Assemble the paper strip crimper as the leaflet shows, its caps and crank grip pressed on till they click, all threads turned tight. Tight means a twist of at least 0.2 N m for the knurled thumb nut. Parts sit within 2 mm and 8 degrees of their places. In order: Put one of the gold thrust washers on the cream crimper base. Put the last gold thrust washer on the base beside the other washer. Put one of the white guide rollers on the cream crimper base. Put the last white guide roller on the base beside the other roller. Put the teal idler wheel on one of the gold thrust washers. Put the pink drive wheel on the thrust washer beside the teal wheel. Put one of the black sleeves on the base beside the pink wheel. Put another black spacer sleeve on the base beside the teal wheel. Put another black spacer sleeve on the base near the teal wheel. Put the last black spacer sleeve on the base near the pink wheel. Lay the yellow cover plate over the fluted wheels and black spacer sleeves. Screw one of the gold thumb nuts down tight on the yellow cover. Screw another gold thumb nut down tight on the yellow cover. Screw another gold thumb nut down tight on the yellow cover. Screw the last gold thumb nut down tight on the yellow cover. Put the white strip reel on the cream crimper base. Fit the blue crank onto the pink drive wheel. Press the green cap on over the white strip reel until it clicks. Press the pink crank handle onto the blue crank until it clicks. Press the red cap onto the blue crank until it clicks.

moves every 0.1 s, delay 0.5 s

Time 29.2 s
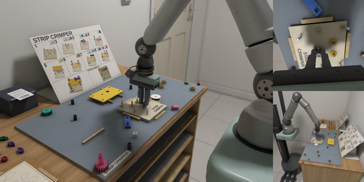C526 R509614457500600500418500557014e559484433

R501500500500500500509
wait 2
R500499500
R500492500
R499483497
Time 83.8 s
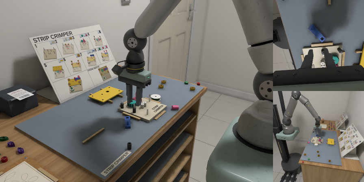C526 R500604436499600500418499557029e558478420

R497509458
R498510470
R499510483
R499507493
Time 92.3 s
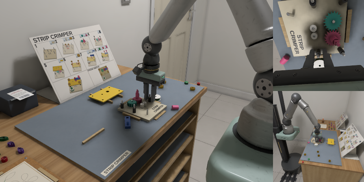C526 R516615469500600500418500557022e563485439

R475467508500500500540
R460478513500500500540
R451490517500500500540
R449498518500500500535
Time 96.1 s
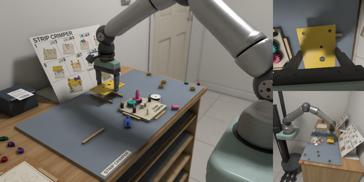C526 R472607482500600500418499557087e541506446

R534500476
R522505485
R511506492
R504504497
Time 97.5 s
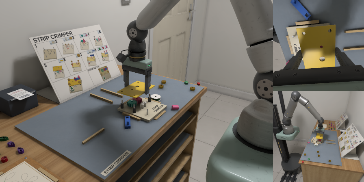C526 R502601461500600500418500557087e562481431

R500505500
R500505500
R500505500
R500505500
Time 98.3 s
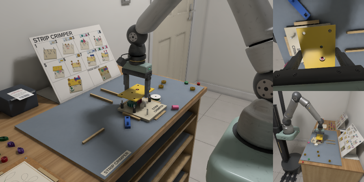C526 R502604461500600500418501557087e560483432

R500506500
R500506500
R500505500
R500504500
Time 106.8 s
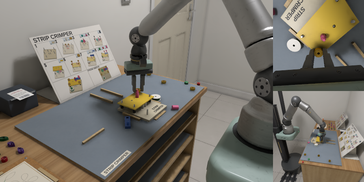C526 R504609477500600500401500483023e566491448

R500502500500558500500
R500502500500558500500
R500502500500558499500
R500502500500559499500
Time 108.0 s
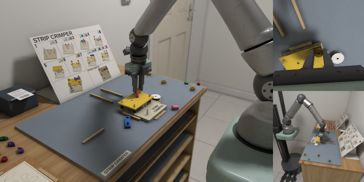C526 R504609477500600500581500558022e547487429

R500502500500559500500
R500502500500559500500
R500502500500558500500
R500502500500554499511
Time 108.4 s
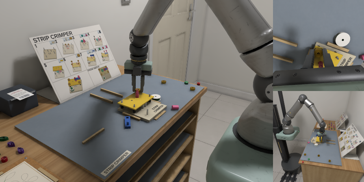C526 R504609477500600500596500473022e541488423

R500502500500534499500
R500502500500512500500
hold
R500500500500495500500
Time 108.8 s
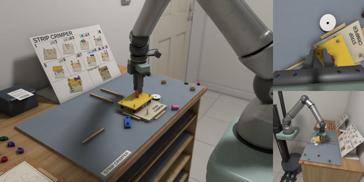C526 R504609477499600500539500408022e535491417

R500500500500474500500
R500500500500453500500
R500500500500444500500
R500500500500442500500
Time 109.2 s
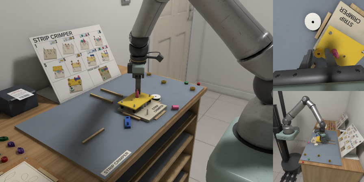C526 R504609477500600500498500400033e531493413

R500499500500441500500
R500499500500441500500
R500500500500442500500
R500500500500442500500
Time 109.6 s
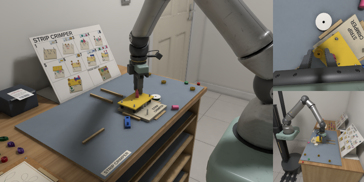C526 R504609477500600500546500411033e533491416

R500500500500442500500
R500500500500442500500
R500500500500442500500
R500500500500442499500
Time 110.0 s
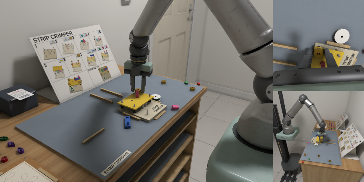C526 R504609477500600500598500481033e540489422

R500500500500442499500
R500500500499442500500
R500500500499442500500
R500500500500442500500
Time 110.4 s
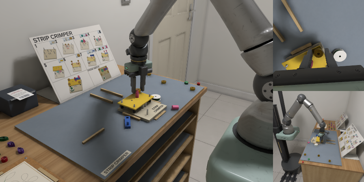C526 R504609477500600500577500564033e547488428

R500500500500442500500
R501500500500441500500
R500501500500441500500
R500500500500442500500
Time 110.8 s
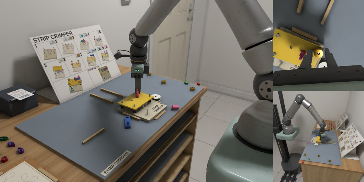C526 R504609477500600500509500600033e552488434

R500500500500442501500
R500500500499442500500
R500500500500442500500
R500500500500446500467
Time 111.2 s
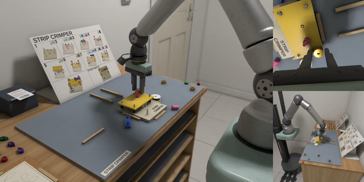C526 R504609477501600500421500561033e558489440

R501500500500466500500
hold
hold
R499500500500504500500
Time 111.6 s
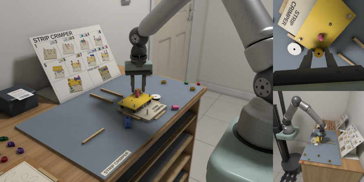C526 R504609477500600500401500487033e565491447

R499500500500525500500
R500500500500547500500
R500500501500557500500
R500500501500559500500
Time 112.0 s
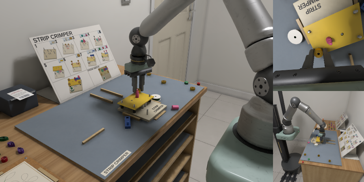C526 R504609477500600500421500439024e569493451

R500501501500559500500
R500501500500558500500
R500500500501558500500
R500500500501559500500
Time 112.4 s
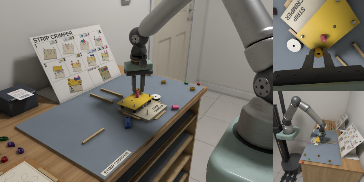C526 R504609477500600500401500483024e566492448

R500500500500559500500
R500500500500558500500
R500501500500558500500
R500501500500558500500
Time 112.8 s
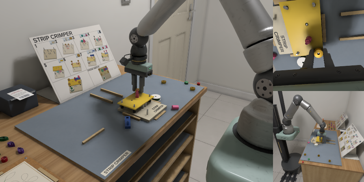C526 R504609477500600500425500566024e560489442

R500500500500558499500
R500500500500558499500
R500500500500558500500
R500500500500559500500
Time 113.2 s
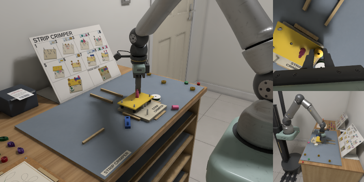C526 R504609477500600500505500600024e554488435

R500501500500559500500
R500501500500558500500
R500501500500558500500
R500501500500558500500
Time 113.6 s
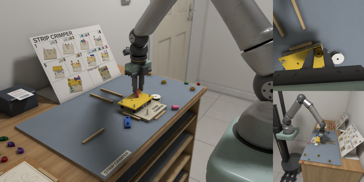C526 R504609477500600500581500559024e548488429

R500501500500558500500
R500500500500559499500
R500501500500559499500
R499500500500554500510
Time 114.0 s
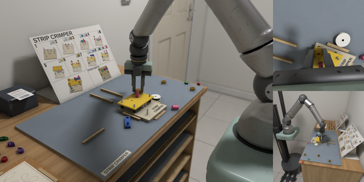C526 R504609477500600500596500473024e541489423

R499500500500533500509
R500501500500511500500
hold
hold
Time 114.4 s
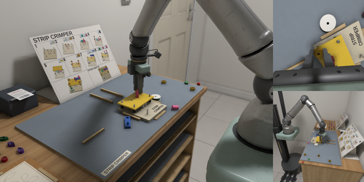C526 R504609477500600500539500408024e535491417

hold
R500500500500475499500
R500500500500450499500
R501499500500442500500
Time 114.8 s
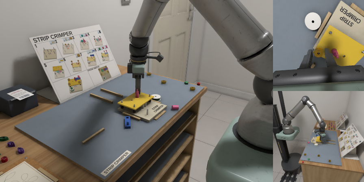C526 R503609477499600500499500400033e531493413

R500499500500442500500
R500500500499442500500
R500500500499442500500
R500500500500442500500
R500500500500441500500
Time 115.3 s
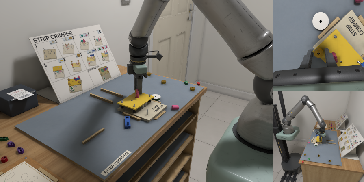C526 R503610477500600500525500403033e533491416

R500500500500441500500
R500500500500442500500
R500500500499442500500
R500500500499442500500
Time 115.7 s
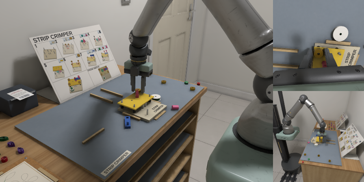C526 R504609477500600500595500469033e540489422

R500500500500442500500
R500500500500442500500
R500500500500442500500
R500500500500442500500
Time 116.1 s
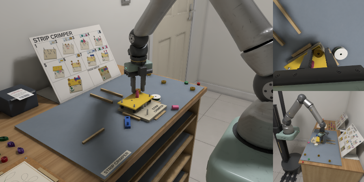C526 R504609477500600501583499555033e546488428

R500500500500442500500
R500501500499442500500
R500500500499441500500
R500500500500442500500
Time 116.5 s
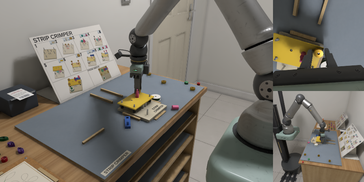C526 R504609477500600500520500598033e553488434

R500500500500442501500
R500500500500442500500
R500500500500442500500
R500501500500446500467
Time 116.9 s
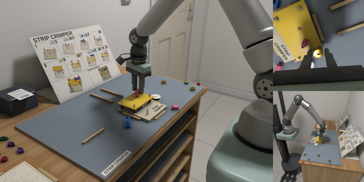C526 R504609477500600500428500569033e559489441

R501500500500466500500
R500500500
hold
R500500500500504500500
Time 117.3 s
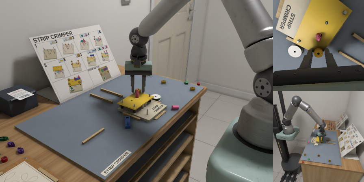C526 R504609477500600500401500487033e565491447

R500500500500525500500
R500500500500547501500
R500500500500557500500
R500500500500558500500
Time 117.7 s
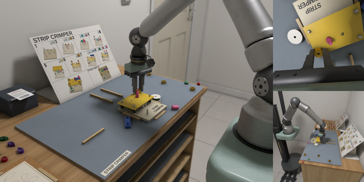C526 R504609477500600500421501439022e569494451

R500500500500558500500
R500500500500559500500
R500500500500559500500
R500500500500558500500
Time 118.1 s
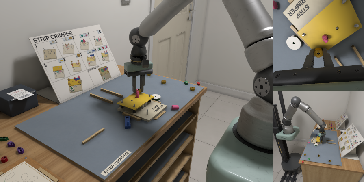C526 R504609477500600500404500472022e566492448

R499500500500558500500
R499500500500559500500
R499500500500558500500
R499500500500558500500
